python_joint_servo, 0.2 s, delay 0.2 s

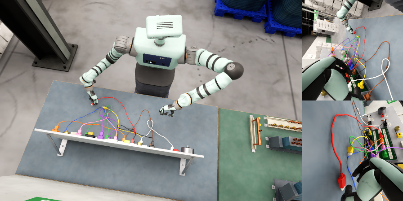R joints -7 23 33 113 88 -86 -58, 380 -445 28, 44 -24 -86, 59 81 8, 14, tips 14 21 90, 14 58 92, 5 36 62. L joints 135 67 -138 130 28 -7 44, 448 118 222, 50 0 -87, 0 100 0, 20, tips 14 -17 91, 14 -62 92, 5 -37 62. Torso joints 236. Base. Camera 764 1 1290, -36 0 -93, -15 99 6
right.servo_j([-0.126, 0.410, 0.574, 1.971, 1.540, -1.503, -1.015])
right.gripper.move(0.014)
right.move_thumb(0.014, 0.021, 0.090)
right.move_index(0.014, 0.058, 0.092)
right.move_middle(0.005, 0.036, 0.062)
left.servo_j([2.364, 1.174, -2.403, 2.262, 0.490, -0.122, 0.777])
left.gripper.move(0.020)
left.move_thumb(0.014, -0.017, 0.091)
left.move_index(0.014, -0.062, 0.092)
left.move_middle(0.005, -0.037, 0.062)
torso.move(0.236)
base.move(0.000, 0.000, 0.000)

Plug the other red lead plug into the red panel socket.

right.servo_j([-0.118, 0.257, 0.567, 2.007, 1.269, -1.384, -0.939])
right.gripper.move(0.015)
right.move_thumb(0.014, 0.020, 0.090)
right.move_index(0.014, 0.058, 0.091)
left.servo_j([2.361, 1.173, -2.401, 2.261, 0.489, -0.123, 0.777])
left.move_middle(0.005, -0.037, 0.063)
